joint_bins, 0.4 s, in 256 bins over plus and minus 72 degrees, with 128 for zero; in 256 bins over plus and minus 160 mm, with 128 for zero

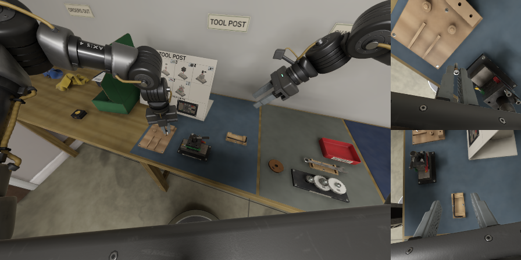R joints 111 60 -94 113 -64 25 81, 505 -268 244, 17 55 -82, 96 -29 0, 50. L joints 112 11 -115 106 -64 15 8, 490 94 110, 0 0 -100, 8 -100 0, 9. Torso joints 731. Base. Head -4 51. Camera 125 -4 559, 62 -5 -78, -8 -100 0

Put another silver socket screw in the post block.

128 128 128 128 128 128 128 116 132 112 139 139 129 129 139 1 129 128 128 128 128 128
